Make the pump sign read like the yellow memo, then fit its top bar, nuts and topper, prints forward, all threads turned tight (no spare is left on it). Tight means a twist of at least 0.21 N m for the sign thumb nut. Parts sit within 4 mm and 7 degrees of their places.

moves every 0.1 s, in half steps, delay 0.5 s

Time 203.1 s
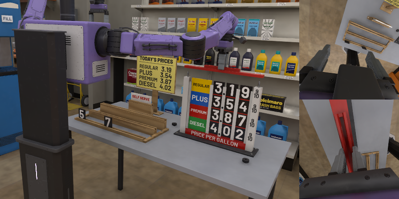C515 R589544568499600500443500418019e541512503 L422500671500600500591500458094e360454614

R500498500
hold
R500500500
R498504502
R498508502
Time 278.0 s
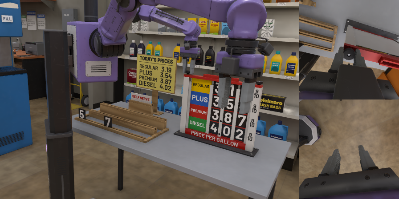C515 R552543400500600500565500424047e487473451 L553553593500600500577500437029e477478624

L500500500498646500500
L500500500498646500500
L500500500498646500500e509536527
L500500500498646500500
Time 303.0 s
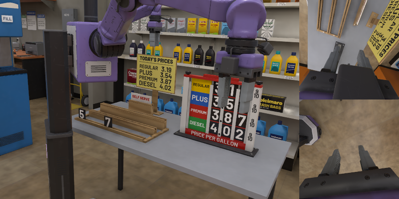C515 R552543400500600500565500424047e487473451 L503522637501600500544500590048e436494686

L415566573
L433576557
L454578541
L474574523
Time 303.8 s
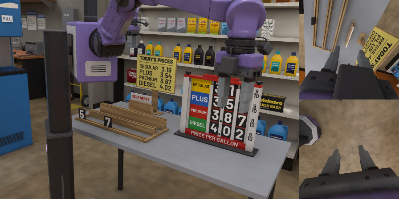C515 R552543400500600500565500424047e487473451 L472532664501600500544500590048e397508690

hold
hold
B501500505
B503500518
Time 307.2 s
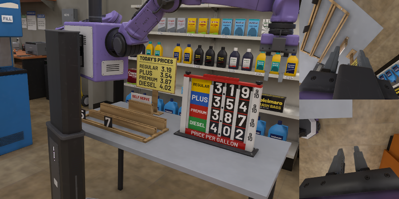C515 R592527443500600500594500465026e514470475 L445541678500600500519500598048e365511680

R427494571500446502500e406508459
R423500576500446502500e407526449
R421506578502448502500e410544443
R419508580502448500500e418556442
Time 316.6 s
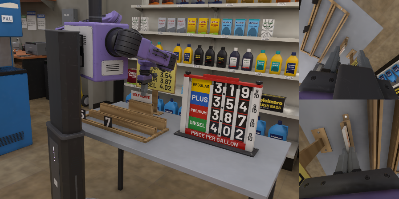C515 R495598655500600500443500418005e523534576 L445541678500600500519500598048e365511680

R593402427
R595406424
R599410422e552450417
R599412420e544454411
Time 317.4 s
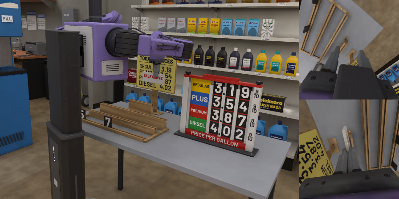C515 R517564639500600501443501418005e543517557 L445541678500600500519500598048e365511680

R600422410e516462416
R599426406e512466414
R599428404e508472413
R599432400
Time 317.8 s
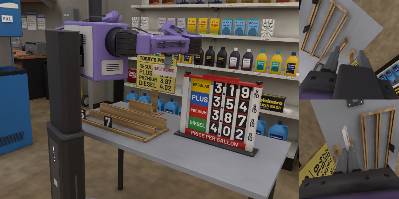C515 R534549625500600501443501418005e549510543 L445541678500600500519500598048e365511680

R599436398
R598442394
R598448392
R600454392
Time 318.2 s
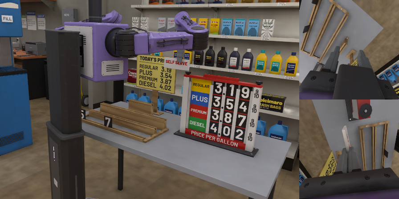C515 R548539613500600501443500418005e551505529 L445541678500600500519500598048e365511680

R602464390
R602480392e488492439
R600498392e488500443
R595518400
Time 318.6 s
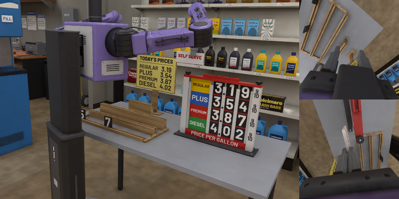C515 R563529597500600501443500418005e551501517 L445541678500600500519500598048e365511680

R584538413
R564554435
R542564458
R524562478
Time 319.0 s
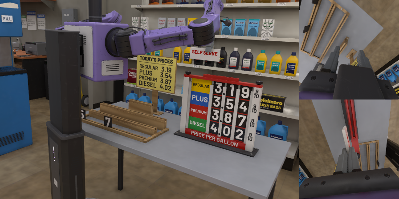C515 R579523580500600500443500418005e549499506 L445541678500600500519500598048e365511680

R509554491
R504536496
hold
hold
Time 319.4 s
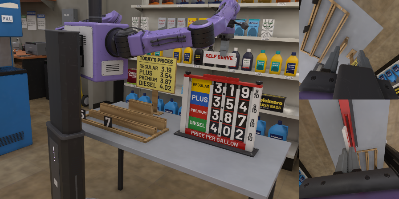C515 R592529567500600500443500418005e548504501 L445541677500600500519500598048e365511680

hold
hold
R496504500
R494508501
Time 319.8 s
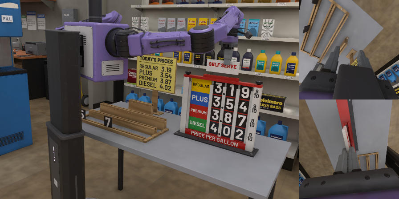C515 R594537565500600500443500418005e548507499 L445541678500600500519500598048e365511680

R494512501
R498512500
R500516500
R500518500e500516496
R500522500
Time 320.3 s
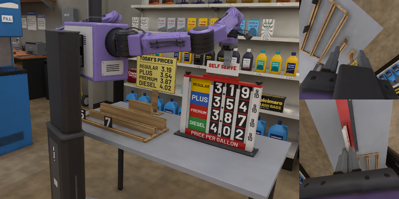C515 R594538565500600500443500418005e548507498 L445541678500600500519500598048e365511680

R498520500
R498514500
hold
hold
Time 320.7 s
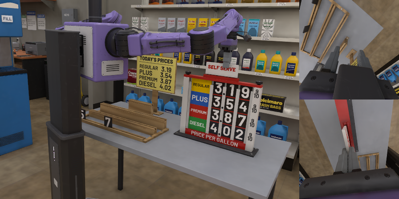C515 R593540565500600500443500418005e548508498 L445541678500600500519500598048e365511680

R500500500
hold
hold
R500500500500500500521
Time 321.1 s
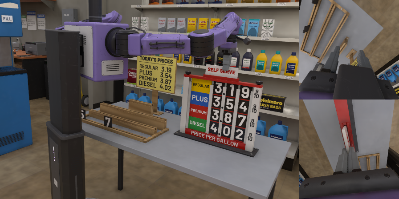C515 R593543565500600500443500418005e548510498 L445541678500600500519500598048e365511680

hold
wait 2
R500490500
R500470500
R495442492
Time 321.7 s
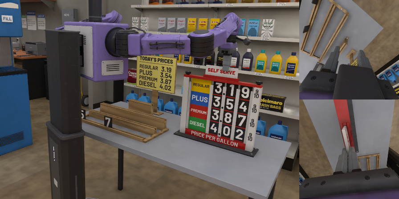C515 R593544565500600500443500418019e548510498 L445541678500600500519500598048e365511680

R486416479
R471412453
R456424418
R443448391
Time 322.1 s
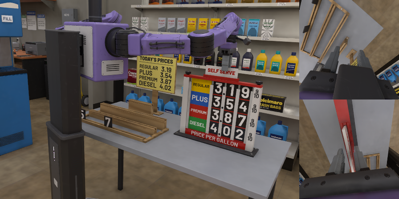C515 R593542565500600500443500418026e548509498 L445541678500600500519500598048e365511680

R437472372
R434488364
R432500362
R435502372
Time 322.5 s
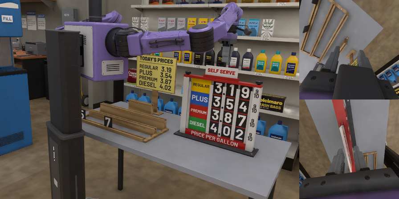C515 R590530560500600500443500418026e546504494 L445541678500600500519500598048e365511680

R439504391
R447504407
R450506419
R448506421
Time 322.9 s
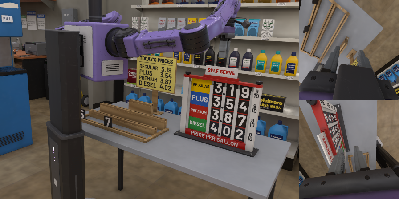C515 R581526539501600501443501418026e536506476 L445541677500600500519500598048e365511680

R451510430
R459520446e436504460
R472524465e455504472
Re472500483
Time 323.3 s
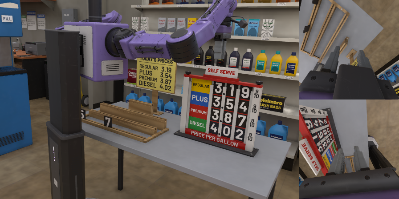C515 R572526523501600501443501418026e526512465 L445541678500600500519500598048e365511680

hold
R498504500
hold
hold
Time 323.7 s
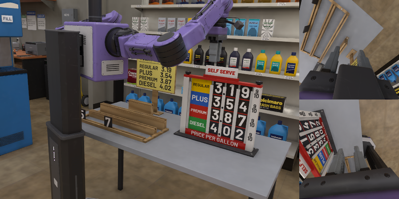C515 R565529513500600500443501418026e516514458 L445540677500600500519500598048e365510680

hold
hold
hold
hold
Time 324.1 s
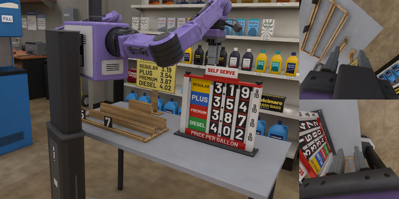C515 R564530513500600500443500418026e514514457 L445541678500600500519500598048e365510680

hold
hold
hold
hold
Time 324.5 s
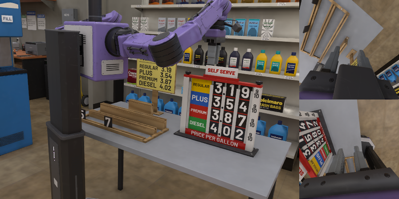C515 R564530513500600500443500418026e514514457 L445541678500600500519500598048e365510680

hold
hold
hold
hold
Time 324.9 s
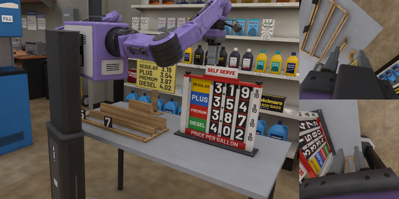C515 R564530513500600500443500418026e514514457 L445541678500600500519500598048e365510680

done
